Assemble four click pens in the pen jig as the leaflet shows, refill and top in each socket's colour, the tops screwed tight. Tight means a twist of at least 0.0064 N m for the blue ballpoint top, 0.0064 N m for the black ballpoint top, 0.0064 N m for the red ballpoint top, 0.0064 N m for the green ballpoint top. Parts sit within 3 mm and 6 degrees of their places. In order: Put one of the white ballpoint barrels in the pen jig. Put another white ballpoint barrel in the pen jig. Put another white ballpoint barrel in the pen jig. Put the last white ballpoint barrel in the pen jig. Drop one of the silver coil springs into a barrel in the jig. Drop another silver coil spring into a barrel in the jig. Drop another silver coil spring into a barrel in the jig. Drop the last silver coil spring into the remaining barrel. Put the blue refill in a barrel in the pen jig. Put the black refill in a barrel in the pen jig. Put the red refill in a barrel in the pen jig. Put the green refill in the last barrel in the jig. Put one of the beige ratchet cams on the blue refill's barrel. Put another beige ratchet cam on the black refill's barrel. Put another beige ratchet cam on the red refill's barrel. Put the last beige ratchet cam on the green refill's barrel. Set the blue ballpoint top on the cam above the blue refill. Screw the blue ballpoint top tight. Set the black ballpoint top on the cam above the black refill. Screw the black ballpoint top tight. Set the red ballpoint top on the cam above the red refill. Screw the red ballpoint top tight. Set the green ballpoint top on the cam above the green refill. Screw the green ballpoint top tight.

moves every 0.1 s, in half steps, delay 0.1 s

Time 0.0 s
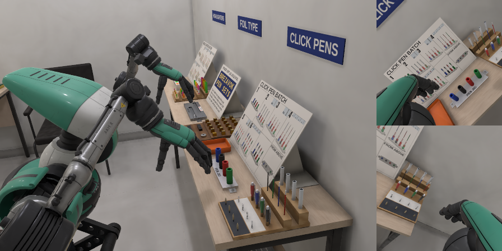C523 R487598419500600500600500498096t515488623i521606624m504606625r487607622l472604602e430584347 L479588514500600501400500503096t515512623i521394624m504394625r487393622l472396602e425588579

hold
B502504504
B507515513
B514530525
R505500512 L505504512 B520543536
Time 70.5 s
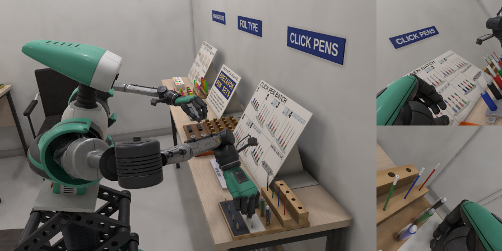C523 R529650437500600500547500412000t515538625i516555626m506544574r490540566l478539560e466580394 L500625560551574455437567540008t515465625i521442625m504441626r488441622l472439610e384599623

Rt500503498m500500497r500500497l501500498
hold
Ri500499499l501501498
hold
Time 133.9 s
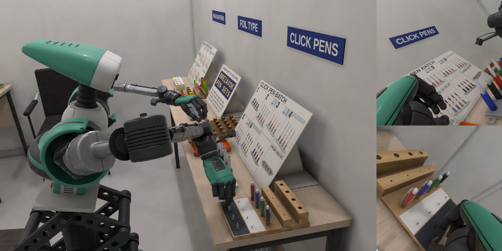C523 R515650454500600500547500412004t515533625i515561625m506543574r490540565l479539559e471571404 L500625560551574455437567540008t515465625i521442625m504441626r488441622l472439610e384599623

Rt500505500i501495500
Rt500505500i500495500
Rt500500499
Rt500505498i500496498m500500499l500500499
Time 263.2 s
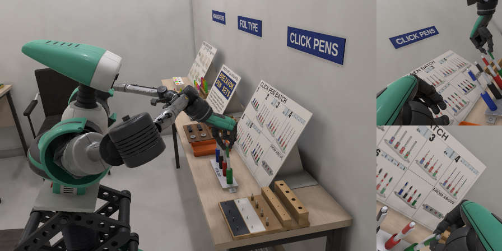C523 R520620484509600501599491507000t516536624i517557626m506545563r490543556l478542551e466569399 L500625559551574455437567540008t515465625i521442625m504441626r488441622l472439610e384599623

hold
R502500500500488504500
R504502500497476506500
R504502500497468508500
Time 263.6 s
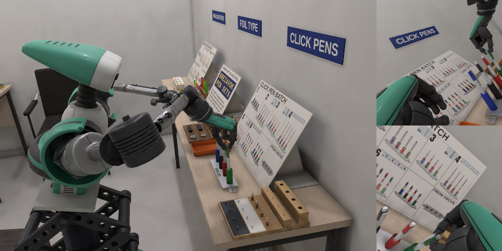C523 R520620485507600501599493512000t516536624i517557626m506545563r490543556l478542551e466570398 L500625560551574455437567540008t515465625i521442625m504441626r488441622l472439610e384599623

R504504500499466508500
R506504501499466508500
R506504501499468506500
R502508500500478504500
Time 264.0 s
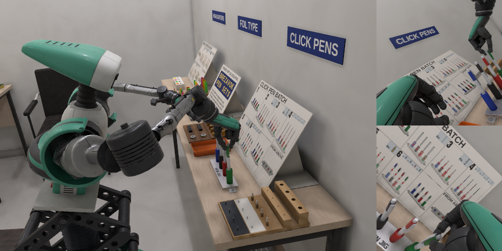C523 R521620485503600501595497532000t516536624i517557626m506545563r490543556l478542551e465572396 L500625560551574455437567540008t515465625i521442625m504441626r488441622l472439610e384599623

R500500500500500500500
hold
hold
hold
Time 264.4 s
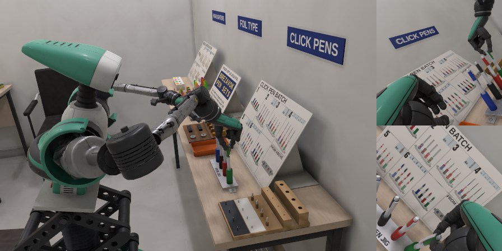C523 R521620485502600500593498538000t516536624i517557626m506545563r490543556l478542551e465573395 L500625560551574455437567540008t515465625i521442625m504441626r488441622l472439610e384599623

hold
hold
R500498500
R500492500
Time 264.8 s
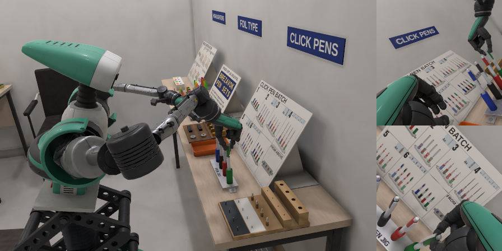C523 R521620485502600500593498537000t516536624i517557626m506545563r490543556l478542551e465573395 L500625560551574455437567540008t515465625i521442625m504441626r488441622l472439610e384599623

R500484500500498500500
R500478500500496500500
R500476500500496500500
R500478500500496502500
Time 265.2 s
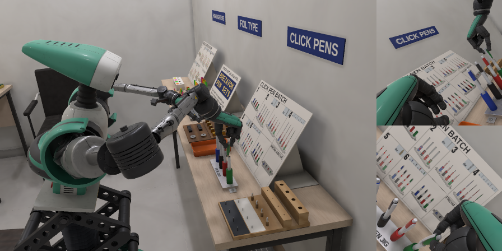C523 R521618485502600500592498539000t516536624i517557626m506545563r490543556l478542551e465573395 L500625560551574455437567540008t515465625i521442625m504441626r488441622l472439610e384599623

R500480502500496502500
R500488502
R500494500
hold
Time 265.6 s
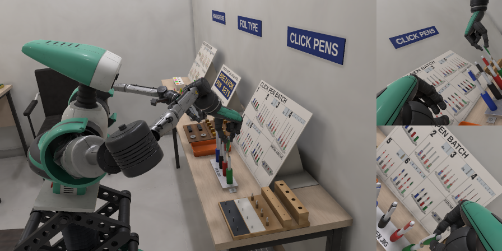C523 R521614485501600500591499541000t516536624i517557626m506545563r490543556l478542551e465572396 L500625560551574455437567540008t515465625i521442625m504441626r488441622l472439610e384599623

hold
R498502500500500498500
R498504500497500494500
R496504500495500489500
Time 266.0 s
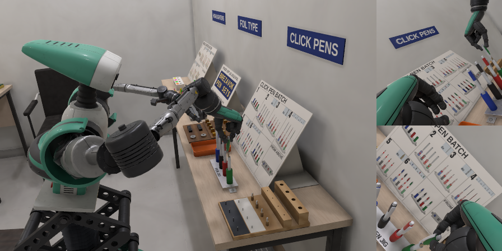C523 R521614485502600500591498541000t516536624i517557626m506545563r490543556l478542551e465572396 L500625560551574455437567540008t515465625i521442625m504441626r488441622l472439610e384599623

R496504502495500487500
R496506500497500490500
R498508500
R500508500498500498500
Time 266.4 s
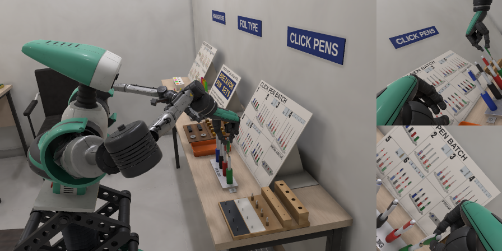C523 R521615485509600497591493541000t516536624i517557626m506545563r490543556l478542551e464572395 L500625560551574455437567540008t515465625i521442625m504441626r488441622l472439610e384599623

R500508500500500498500
R498508500503500494500
R498510498505500491500e491504489
R496510498505500489500
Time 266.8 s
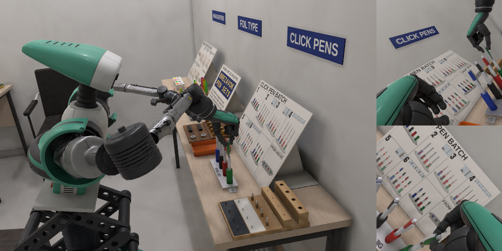C523 R521617485512599498591490541000t516536624i517557626m506545563r490543556l478542551e464573395 L500626560551574455437567540008t515465625i521442625m504441626r488441622l472439610e384599623

R494510497505500489500
R494512497503500488500
R496512498503500492500
R498508500t501507498i501490497
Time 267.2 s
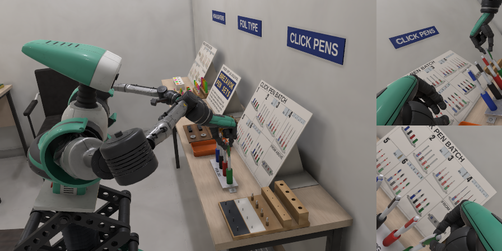C523 R520620485520598502589481541000t516536624i517557626m506545563r490543556l478542551e462575392 L500625560551574455437567540008t515465625i521442625m504441626r488441622l472439610e384599623

R496504498
R494502497
R492500497
R494500497
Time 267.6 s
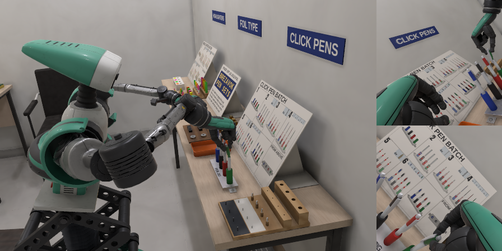C523 R519621484520598502589481541001t516535624i517556626m506545563r490543556l478542551e462575391 L500625560551574455437567540008t515465625i521442625m504441626r488441622l472439610e384599623

R500502500497500506500
R506502503495500511500
R511502505492500515500
R513502506492500515500
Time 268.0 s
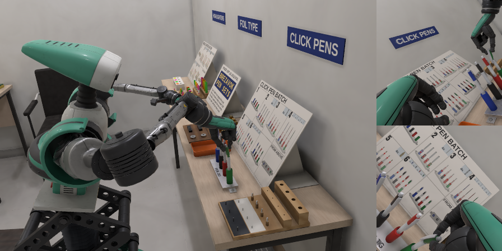C523 R520621484516599500590486541001t516535624i516556626m506545563r490543556l478542551e462575392 L500625560551574455437567540008t515465625i521442625m504441626r488441622l472439610e384599623

R510506503495500511500
R504510502
R500498500500500500500
hold
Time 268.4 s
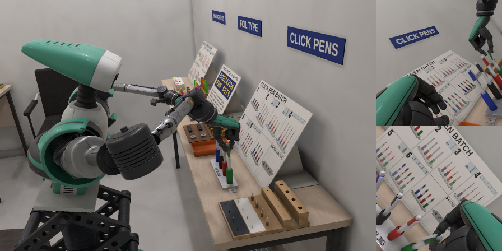C523 R521621485509599497591493541001t516535624i517556626m506545563r490543556l478542551e465573395 L500625560551574455437567540008t515465625i521442625m504441626r488441622l472439610e384599623

R500498498
hold
hold
hold
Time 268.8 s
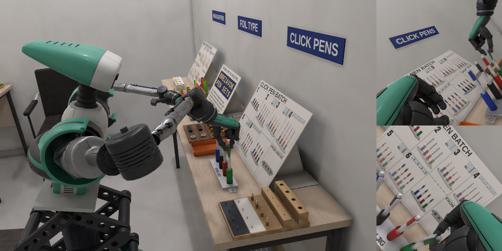C523 R521621485510599497591492541001t516535624i517556626m506545563r490543556l478542551e465574395 L500625560551574455437567540008t515465625i521442625m504441626r488441622l472439610e384599623

hold
R500502500
R500504500
R500508500
R500512500500502500500
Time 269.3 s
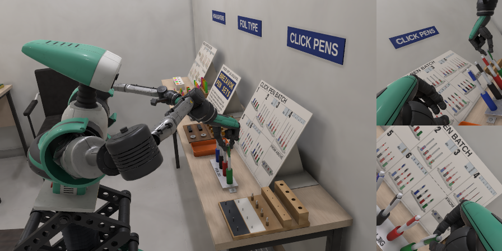C523 R521621485510599497591492541001t516535624i517556626m506545563r490543556l478542551e465574395 L500625560551574455437567540008t515465625i521442625m504441626r488441622l472439610e384599623

R500500500500500500500
hold
hold
hold
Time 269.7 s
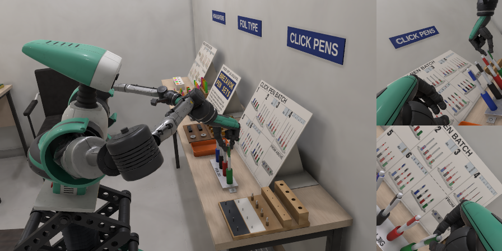C523 R521621485510599497591492541001t516535624i517556626m506545563r490543556l478542551e465574395 L500626560551574455437567540008t515465625i521442625m504441626r488441622l472439610e384599623

hold
hold
R500490500
R500482500
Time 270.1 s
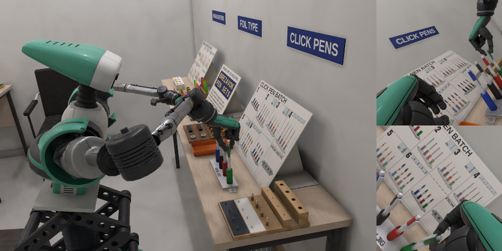C523 R521621485510599497591492541001t516535624i517556626m506545563r490543556l478542551e465574395 L500626560551574455437567540008t515465625i521442625m504441626r488441622l472439610e384599623

R500476500
R500476500500500502500
R500476500
R502480500
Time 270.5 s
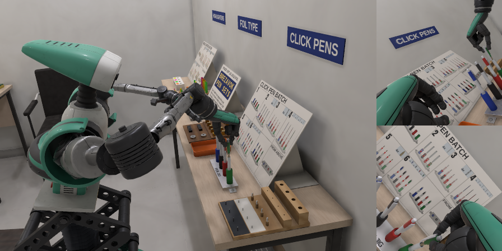C523 R521616485509600497591493541001t516535624i517556626m506545563r490543556l478542551e464573395 L500625560551574455437567540008t515465625i521442625m504441626r488441622l472439610e384599623

R500486500
hold
hold
hold
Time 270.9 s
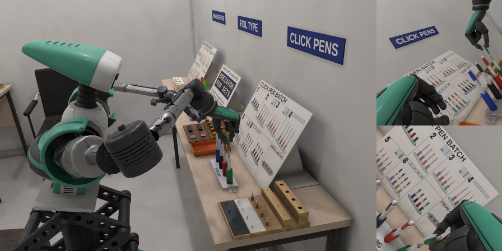C523 R521614485509600497591493541001t516535624i517556626m506545563r490543556l478542551e464572395 L500625560551574455437567540008t515465625i521442625m504441626r488441622l472439610e384599623

Rt500508498
R502502500500500502500
R502506500499500506500
R502508500499500506500
R500508500497500506500
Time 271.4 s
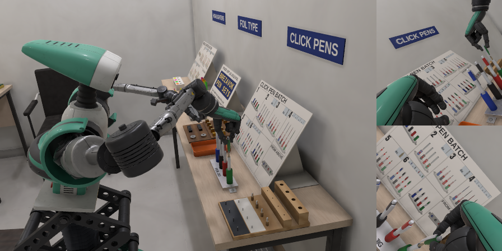C523 R521615485507600496591495541001t515534624i517555626m506545563r490543556l478542551e465572396 L500625560551574455437567540008t515465625i521442625m504441626r488441622l472439610e384599623

R500506500
R500506500
R498506500502500498500
R498508500502500496500
